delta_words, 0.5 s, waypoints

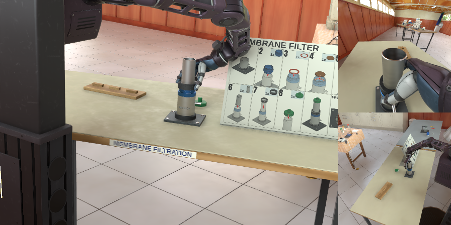R 83 422 1540, -44 82 -37, -65 0 76, 67, tips 13 0 105, 20 79 105, 5 79 105, -8 34 55, -18 33 50. Base. Camera 1342, 2 32 95, 100 -5 0

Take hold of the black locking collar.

R right 1 near 1 cw 18 close 26t500506500i499493500m500491500l500500500 B500500500
